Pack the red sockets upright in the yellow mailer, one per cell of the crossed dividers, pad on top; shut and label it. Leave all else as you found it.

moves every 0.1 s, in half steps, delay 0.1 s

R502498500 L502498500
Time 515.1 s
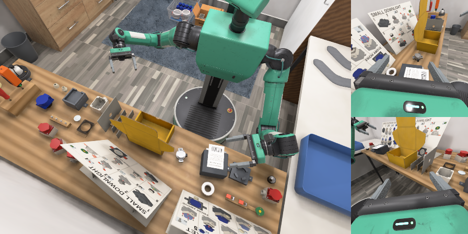C562 R440708425527528408406489469110e484743527 L563693304408539497506522597110e640747351

B499496500
B498487502
L499498504 B497475503
B495463504
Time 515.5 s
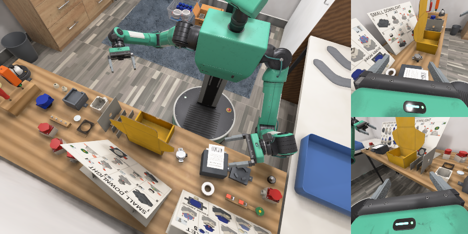C562 R438708425527528408406489469110e482743528 L561693305408539497506522597110e639747353

R495502505 B493453506
B492446507
B492441507
B491438508
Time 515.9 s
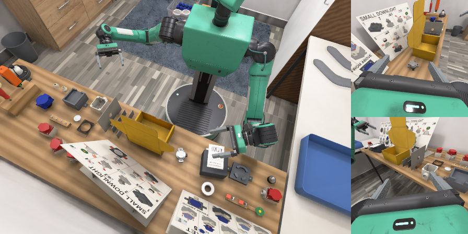C562 R418708433529528408406489467110e463743535 L543693315408539495504522597110e623747362

B491437508
B492440507
B493446507
B494454506
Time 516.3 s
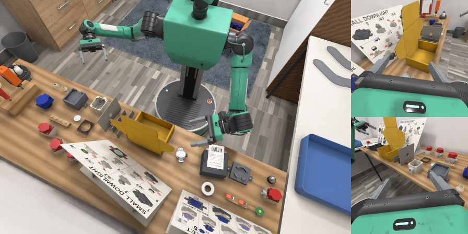C562 R394709441531528409407490465110e437743544 L522692326408539493502522597110e600747375

B495464504
B496476503
B498488502
hold
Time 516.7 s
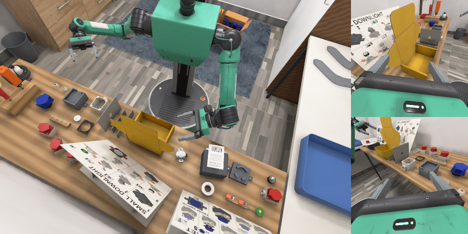C562 R382709445532528410407490464110e421743550 L511693332408539492501522597110e587747383

hold
hold
hold
hold
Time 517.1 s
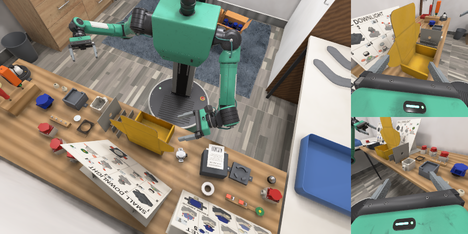C562 R382708444532528410407489464110e420743550 L511693331408539492500522598110e586747383

hold
hold
hold
L503500496498498500500
L507500483492496499500
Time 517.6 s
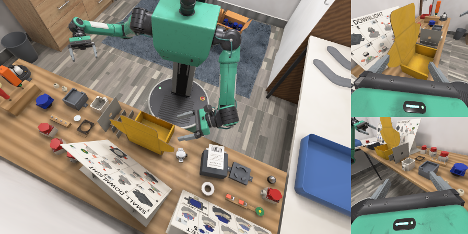C562 R382708445532528410407489464110e420743550 L511693331408539492501522598110e586747383

L512504468482492497500
L519506453474486495500e527496499
L526506436467482494500e537494499
L537506422458480488500e541490498
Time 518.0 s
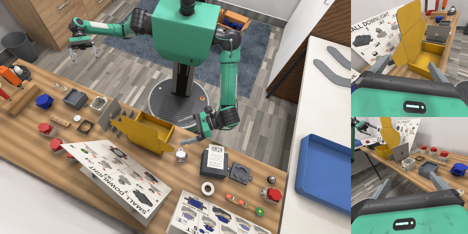C562 R382708445532528410407489464110e420743550 L513694325410540481495534594110e589746383

L548506409448478482500e545490498
L562502400441474477500e553488498
L579498393433472467500e561484499
L594490392425474457500e565480502
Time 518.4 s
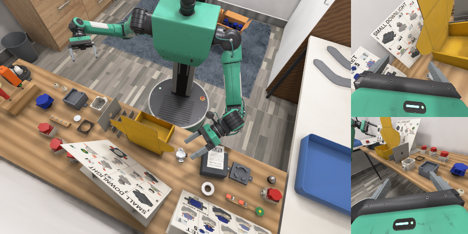C562 R382708445532528410407489464110e420743550 L523695305421539452488567573110e600744382

L608478394419474446500e568476505
L621468401413472433500
L627454412411474422500
L628442429411474410500
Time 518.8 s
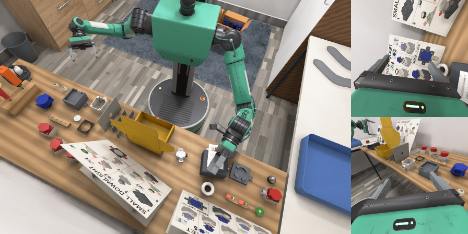C562 R382708445532528410407489464110e420743550 L546691282448526418514597522110e615738383

L622432446412476398500e576464517
L613426464413476388500e574462518
L597426482415476380500e573458522
L576432498420478373500e572454526
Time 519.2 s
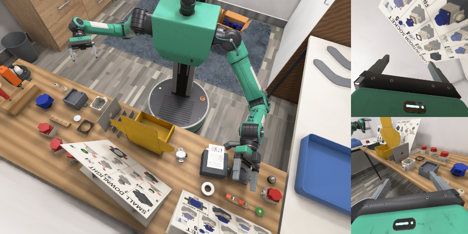C562 R382708445532528410407489464110e420743550 L572678269473494404579556475110e632730386

L557444511425478370500
L541462518427480368500
L528484522434484367500
L522506525440486368500
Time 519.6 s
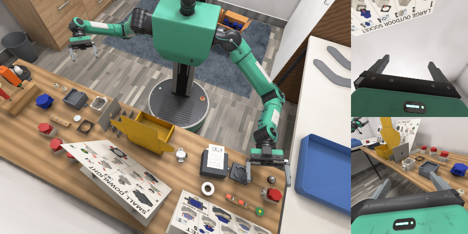C562 R382708445532528410407489464110e420743550 L585666271467468411585450487110e648719393

L519524526443490373500
L524542525450494377500
L530558522457498384500e543448533
L539564522462502391500e538450534
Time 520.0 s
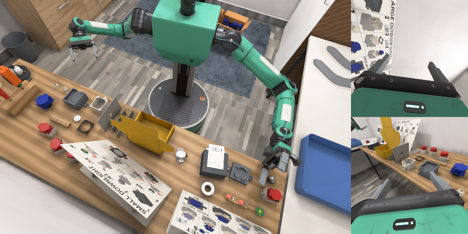C562 R382708445532528410407489464110e420743550 L590671276444477421504403525110e660707400

L545570521468506400500e533454531
L553568520474508410500e527458528
L555564521481508419500
L553556520486508432500
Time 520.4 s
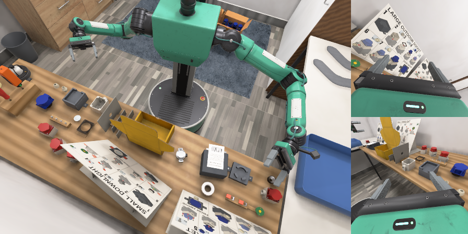C562 R382708445532528410407489464110e420743550 L600687280433507426440436548110e667697407

L550546518490508445500
L542536514494508456500
L532524512498506469500
L521512508499502482500
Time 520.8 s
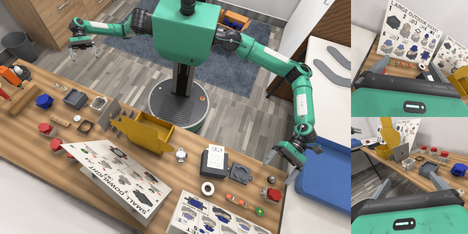C562 R382708445532528410407489464110e420743550 L611698284437530428422472556110e671691412

hold
L500498502500500498500
L500498502
hold
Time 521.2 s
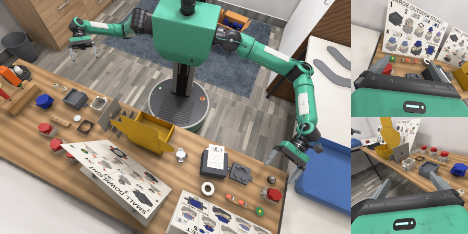C562 R382708445532528410407489464110e420743550 L614700284439535429421478557110e671689413

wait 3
L497496504
hold
L499496504
hold
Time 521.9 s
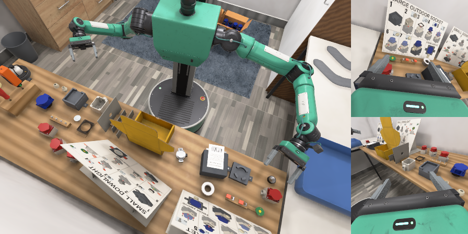C562 R382708445532528410407489464110e420743550 L613699285439535429421478557110e671689413

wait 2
R498500498500500502500
R498498487501498506500
R497496475500496512500
R497496463498496520500
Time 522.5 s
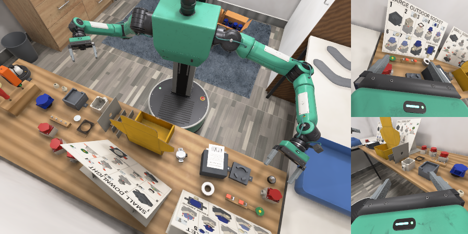C562 R382708443532529410408487463110e419743549 L614699285439535429421478557110e671689413

R497494451499494526500
R497490440500492531500
R497486432499492536500e438486462
R498482426496492544500e436484453
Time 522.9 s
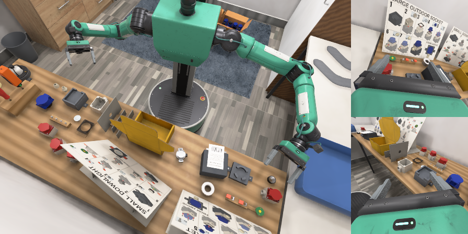C562 R381707432530535411414470459110e409740544 L613699285439535429421478557110e671689413

R501476419495490550500e430474452
R504470415495488556500e424462449
R506462414494488562500e423452447
R510456414491488568500e424444449
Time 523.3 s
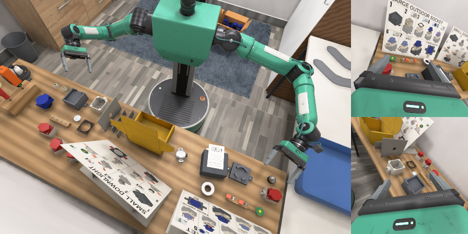C562 R382702414523542412434440454110e394735533 L613699285439535429421478557110e671689413

R514450417490486573500e425436445
R515442419489484577500e427426443
R518436424487484581500e434414449
R523432431486484585500e442406454
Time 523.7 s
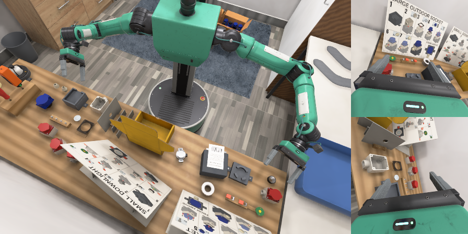C562 R384692395509544411480413455110e377720521 L613699285439535429421478557110e671689413

R528430440486482587500e449398458
R530428449487482589500e458394464
R533430457488482587500e467390469
R533432466488482587500e478386477
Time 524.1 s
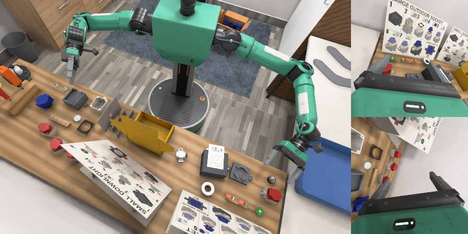C562 R390677381494535407544417466110e366698512 L613699285439535429421478557110e671689413

R533438474488482585500e487390485
R534440482489484581500e496392491 Le498506498
R535450488491486578500e501398496
R529452495494486576500e509398504
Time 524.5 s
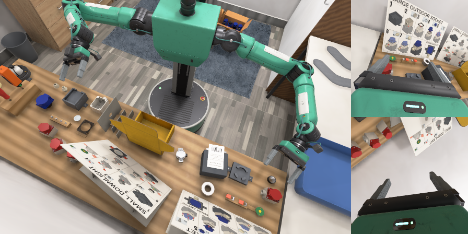C562 R397664374488521403589459480110e362674508 L613700285439535429421478557110e671689413

R526466501497486571500e515410509
R522468504496488562500e518418512
R517474507497490557500e522424512
R513482509499492551500e522436512
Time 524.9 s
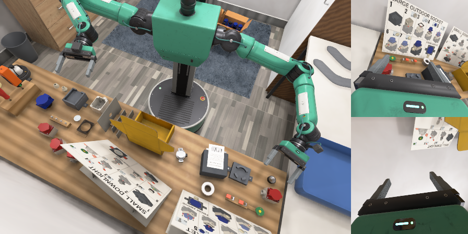C562 R403655374489510401599511490110e365654510 L613699285439535429421478557110e671689413

R510486510500494543500e520448512
R508488510502496535500e519456510
R506490509501496527500e515466507
R503494507501498518500e509478504
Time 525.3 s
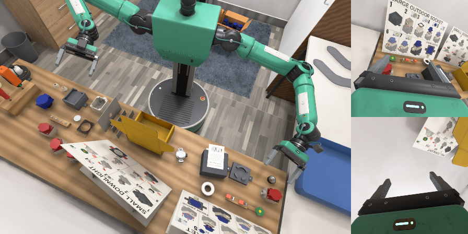C562 R406652375491506401590544494110e370642513 L613699285439535429421478557110e671689413

R501496506500498512500
hold
hold
hold
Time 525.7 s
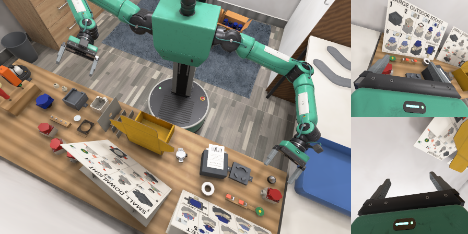C562 R406651376492506400585552496110e372639514 L613699285439535429421478557110e671689413

hold
R499498504
R499496506
hold
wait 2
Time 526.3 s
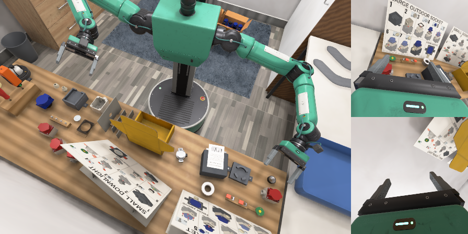C562 R406651376492506400585552496110e372639515 L613699285439535429421478557110e671689413

hold
R500498502498498500500e500500498
R504494503496494501500e498508502
R509490504493490503500
R515490507491486502500e491526504
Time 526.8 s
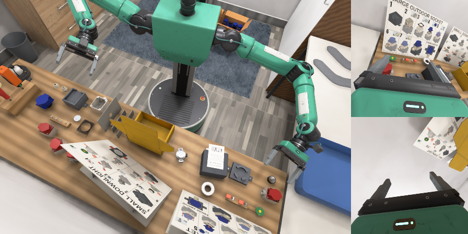C562 R407650376494504400585552497110e372640515 L614699285439535429421478557110e671689413

R521490508489480504500e489536506
R529488510487476506500e485548505
R535490509486470508500e482560501
R544496513488466512500e482564497
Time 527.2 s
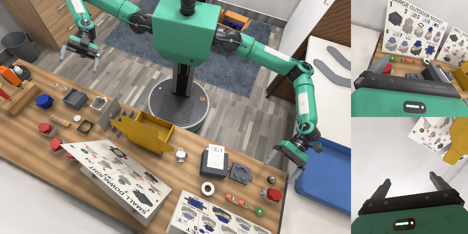C562 R412648377508496400583555505110e369648517 L613699285439535429421478557110e671689413

R554502516487462514500e481570492
R564510518486460518500e481574480
R572520520488456522500
R581532524491452527500
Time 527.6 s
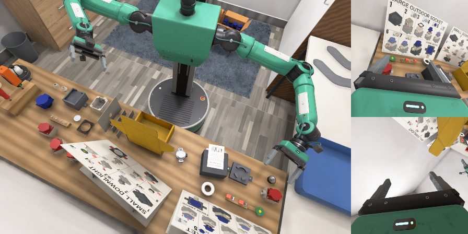C562 R423649380536489407573565521110e365662515 L613699285439535429421478557110e671689413

R587544525492452533500
R589560525494452540500e484580436
R587574523498452544500e488568426
R586584520499452551500e489556417
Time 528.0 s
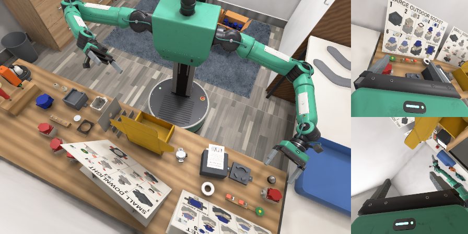C562 R442659384568497427544582538110e362679505 L613699285439535429421478557110e671689413

R576594517499456557500e495548407
R563598510503462562500e501536398
R548600503502466565500e506522393
R532596494501472571500e508510392
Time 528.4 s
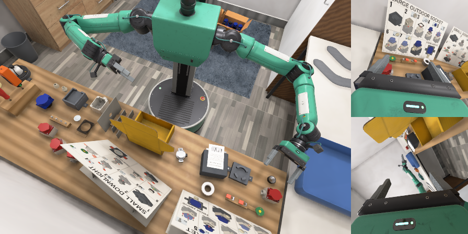C562 R459679387583530452493590544110e361689486 L613699285439535429421478557110e671689413

R515588485500478573500e513496390
R500574478498484573500e518484394
R485558471494490572500e523474401
R474540465490496571500e526466407
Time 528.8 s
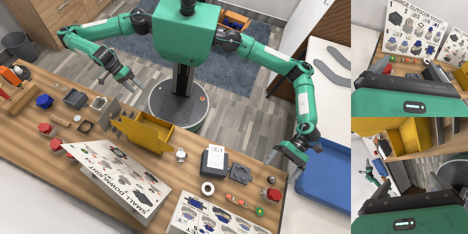C562 R463699384562570465441571537110e364689462 L614700285439535429421478557110e671689413

R467524461489502567500e528460416
R465506461488504563500e529454424
R464492463487508559500e527456432
R466484467486510550500e529458442
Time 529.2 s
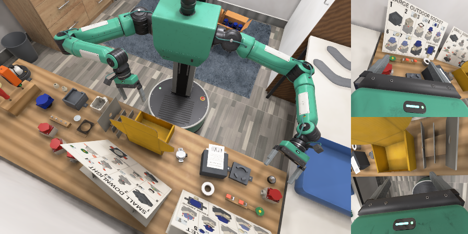C562 R457705375521589459412535533110e370680444 L614699285439535429421478557110e672688413

R471476472486508542500
R476472477487508536500
R481474484489508528500
R486480489490506520500
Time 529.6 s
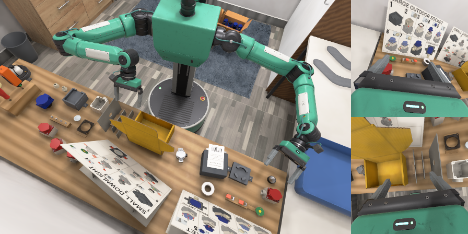C562 R451701367488586450407508537110e375672434 L614699285439535429421478557110e672689413

R489486494493504513500
R494492499497502507500
R498496502
hold
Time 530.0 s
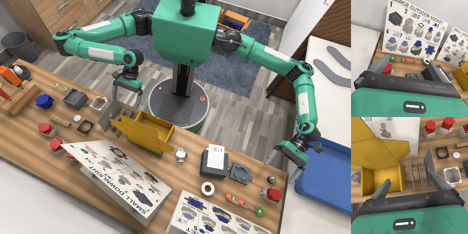C562 R449698365476581446408500540110e378669431 L614699285439535429421478557110e672689413

hold
hold
R495536493500500498460 L507508495508494489495
R491572484500500498460e495536503 L517520487516488479481
R488586479500500500460e495538503 L519522483521484474500e491494484
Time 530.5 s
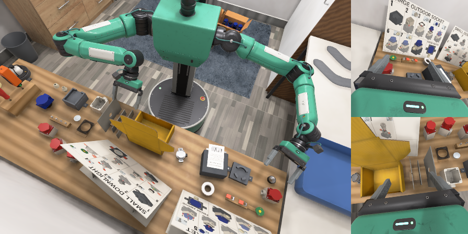C562 R449700365476581446408500540103e377671431 L614701284441539429419479555106e671689412

R487582481500500500460 L521522486521484474487e480510464
R490574486500500500463 L523520486521484474500e477518461
R494562491 L523520486521482474500
R496536497 L523518486521482474500
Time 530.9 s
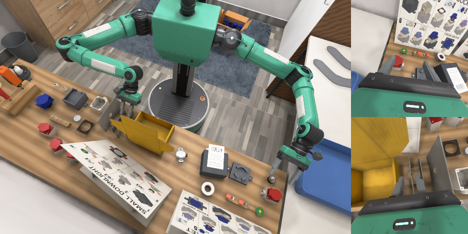C562 R446719360476581447408500540025e377679431 L619706280459560431410488543078e668690406

R498510500 L519522487521484474500
L511540484514490480500
L503554482508494489500
L500538490
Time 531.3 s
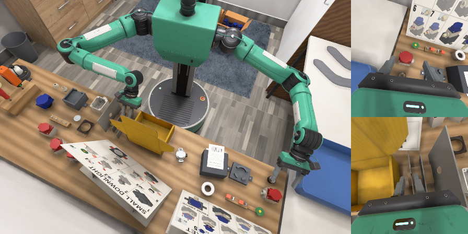C562 R446724359476581446408500540025e377682431 L624713277479575437405499531078e662692398

L496510497
hold
L499496504
hold
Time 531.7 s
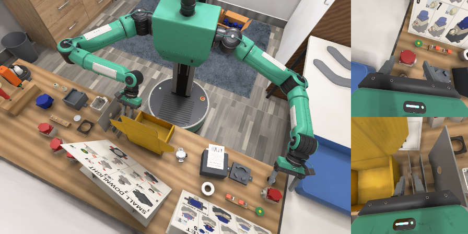C562 R446723359476581446408500540025e377682432 L624718275481576439405500530078e661693396

hold
R489510494497502495500
R481522484495502493500
R481530480
R488532479
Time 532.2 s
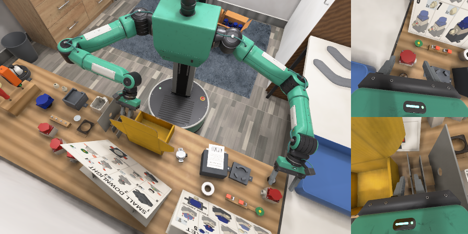C562 R444726357478581445409503541025e376683433 L624718275481576439405500530078e661693396

R491528482
R494522489
R495510495
hold
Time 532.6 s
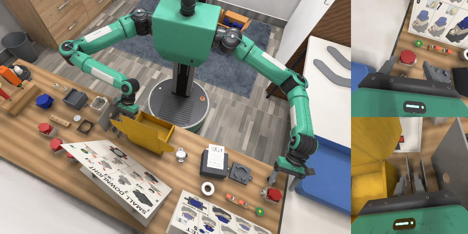C562 R442732353478581445409503541025e376687433 L624718275481576439405500530078e661693396

R500498502
R500498502500500500475
hold
hold
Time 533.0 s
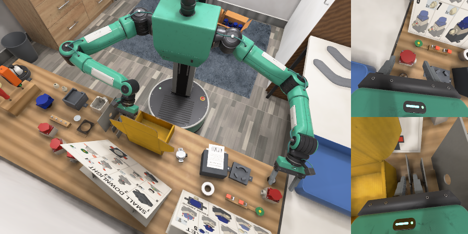C562 R442733352478581445409503541009e376687433 L624718275481576439405500530078e661693396

hold
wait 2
R500480502
R501458506
R506446522
